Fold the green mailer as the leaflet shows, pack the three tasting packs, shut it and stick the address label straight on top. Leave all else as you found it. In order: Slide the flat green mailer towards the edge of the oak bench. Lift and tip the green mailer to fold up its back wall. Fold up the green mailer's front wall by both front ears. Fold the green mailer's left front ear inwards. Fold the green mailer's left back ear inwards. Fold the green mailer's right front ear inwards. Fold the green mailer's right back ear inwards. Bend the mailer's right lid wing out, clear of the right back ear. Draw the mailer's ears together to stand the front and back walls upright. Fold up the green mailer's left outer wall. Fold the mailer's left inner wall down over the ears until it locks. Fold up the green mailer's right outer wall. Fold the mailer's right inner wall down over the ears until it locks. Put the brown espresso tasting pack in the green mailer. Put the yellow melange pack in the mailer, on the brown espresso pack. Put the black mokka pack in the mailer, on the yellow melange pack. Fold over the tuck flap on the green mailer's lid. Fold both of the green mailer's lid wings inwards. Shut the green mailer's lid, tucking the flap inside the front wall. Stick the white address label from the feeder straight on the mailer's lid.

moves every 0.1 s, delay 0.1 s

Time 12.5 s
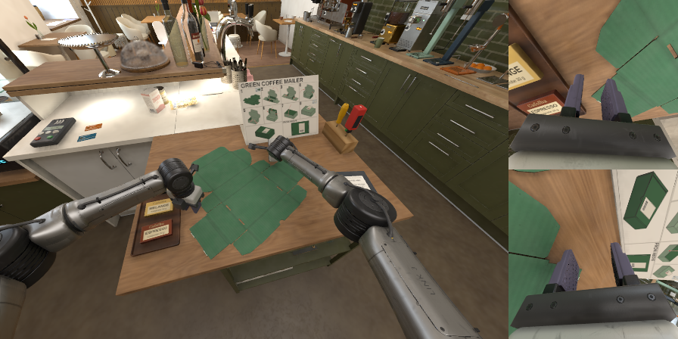C549 R523638398496571570496429571044e566593295 L447640325499600500596500471024e388585269 E496549

R500519500500500500461 L500519500
R500516500 L500516500
R500512500 L500512500
R500507500 L500507500
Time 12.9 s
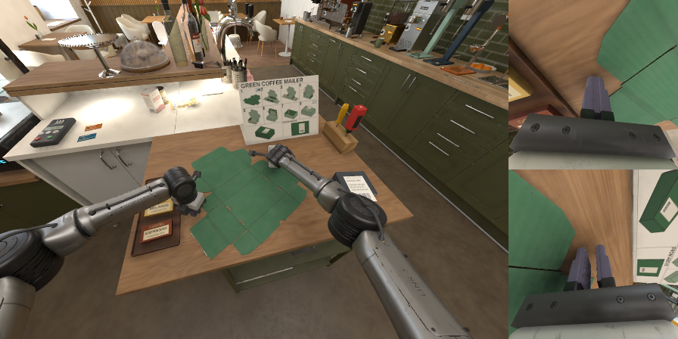C549 R523646398496571570496429571008e563598294 L446648325499600500596500471000e389589269 E496549

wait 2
R500500500 L500500500
hold
L500501500
R500502500 L500502500
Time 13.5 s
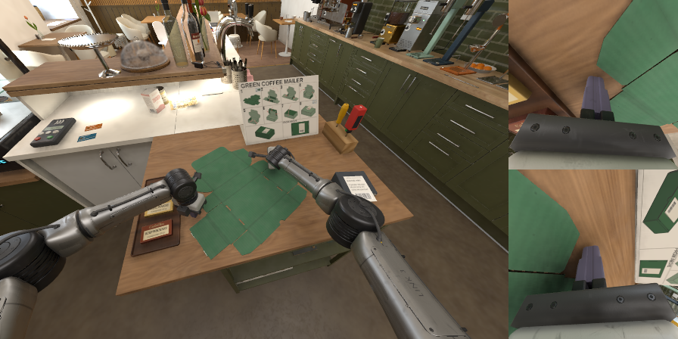C549 R523647398496571570496429571000e562599294 L446649325499600500596500471000e389590269 E496549

R500504500 L501504500
R500499500 L500500500
hold
hold
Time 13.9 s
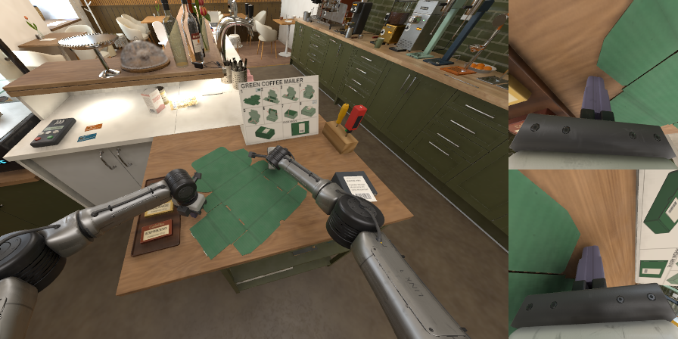C549 R523647398496571570496429571000e562599294 L446649325500600500596500471000e389591269 E496549

hold
R500500500
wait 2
R500501499 L501500500
R500502498 L502501500
R500502495 L503501500
R500502491 L505502500
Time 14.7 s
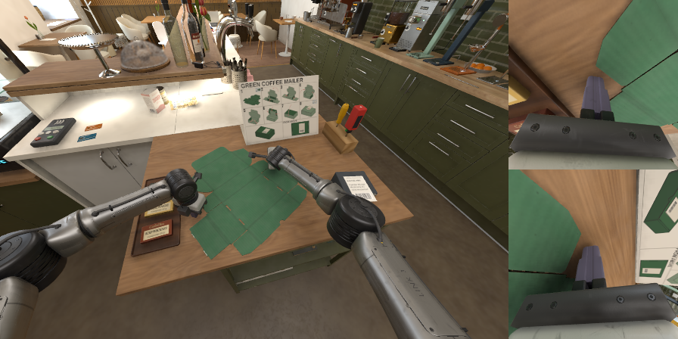C549 R523647397496571571496429571000e563599294 L447649325499600500596501471000e389591269 E496549

R505502486500500500500 L507502499
R510501482 L508502499500501499500
R516502479 L508502498500503499500
R520502477 L507502498500506500500
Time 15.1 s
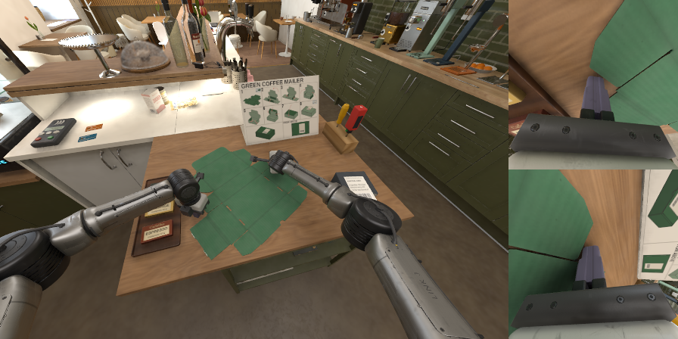C549 R525647391496570571496429570000e572601293 L449649325500600500595500470000e390591269 E496549

R521502475 L505502499500510500500
R521503474499501500500 L503502500500512500500
R520503474499504500500 L502502500500512500500
R519503473499507500500 L502502500500513500500
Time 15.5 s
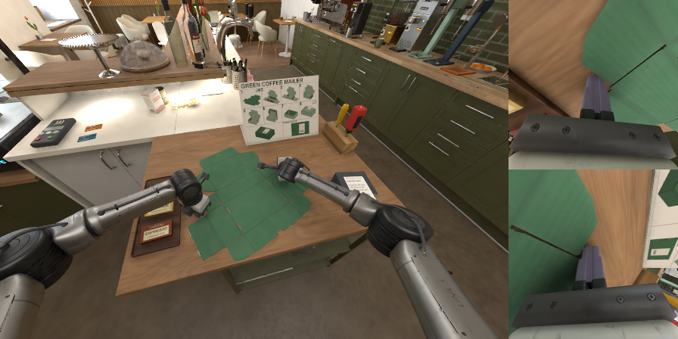C549 R534647381497570571497429570000e588602289 L450649326499600500590501456000e391591270 E496549

R518503472499508500500 L503502499500513499500
R518504472499508500500e522502490 L504502498500513499500
R518504472499509500500e520501490 L506502497500513500500
R517504471499509500500e519502490 L508502496500512500500
